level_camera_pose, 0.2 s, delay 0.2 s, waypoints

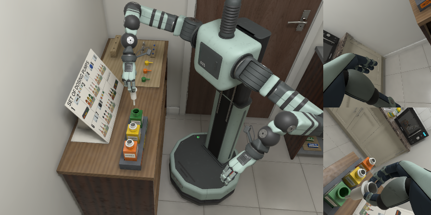R -127 787 864, 0 100 1, -4 1 -100, 19, tips 13 24 104, 20 55 105, 5 55 105, -8 35 51. L 265 875 490, -1 100 -1, 87 1 50, 81, tips 13 10 103, 18 -89 104, 3 -89 105, -11 -90 102. Base. Camera 1067, 0 73 69, 100 0 0
R468697466500600501496501400019t500500500i500500500m500500500r500500500 L566719373499600499587501550081t500500500i500500500m500500500r500500500 B500500500

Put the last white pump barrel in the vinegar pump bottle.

R470701462500600501503501400004t500505499i499496499m500497499r500500498 B500499501
